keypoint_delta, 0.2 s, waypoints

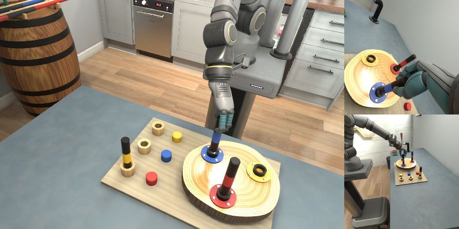R 143 404 446, 0 100 1, 6 1 -100, 14, tips 12 25 104, 20 52 105, 5 53 105. Base. Camera 577, 4 64 76, 100 -6 0

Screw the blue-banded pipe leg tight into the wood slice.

R501500500508500483490499514t502512496i499493498m500493497 B500500500
